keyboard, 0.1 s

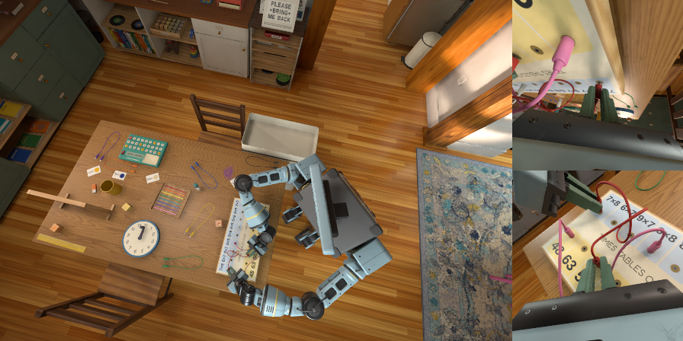R 7 1346 -28, -49 72 -49, -71 0 70, 11. L -101 1344 -114, -50 73 46, -68 0 -73, 12. Base. Camera 1417, 3 94 34, 100 -4 0

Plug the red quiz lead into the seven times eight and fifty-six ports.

R> f3 x11 L> f3 x12
